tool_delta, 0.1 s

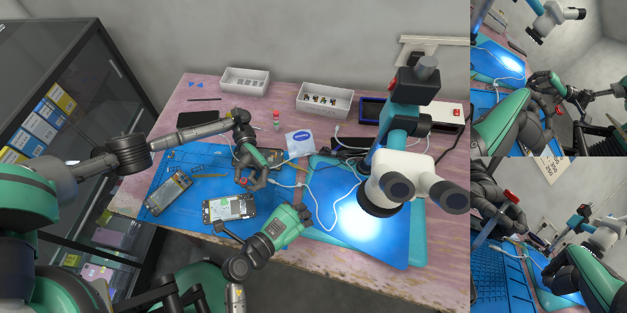R 61 646 214, 49 79 37, 56 -61 56, 0, tips 14 39 124, 21 48 125, 4 50 125, -12 51 122, -28 53 109. L -68 608 269, -45 14 -88, -89 -3 45, 0, tips 18 -37 106, 19 -54 107, 6 -46 62, -10 -43 56, -22 -42 51. Camera 694, -13 84 52, 99 15 0

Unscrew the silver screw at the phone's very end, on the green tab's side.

R500500500500500500501t501503499i501502500m500500500r500500500l500501500 L501498501500500500501t503485491i503515490m500500500r500500500l500500500
